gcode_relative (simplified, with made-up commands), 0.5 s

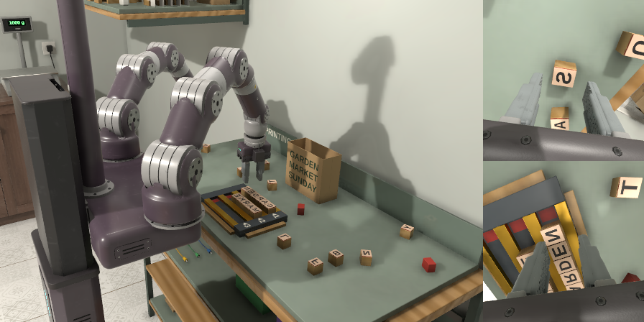R 455 107 905, 2 9 -100, 99 -16 1, 38. L 447 519 876, 0 -1 -100, -35 94 -1, 52. Base. Camera -261 -966 1526, 49 78 -40, 85 -53 2

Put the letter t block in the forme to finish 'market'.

T1 G91 G1 X91.9 Y21.9 Z-18.3 A4.0 B0.0 C-11.9 S51.9
T2 G91 G1 X0.4 Y0.0 Z-0.2
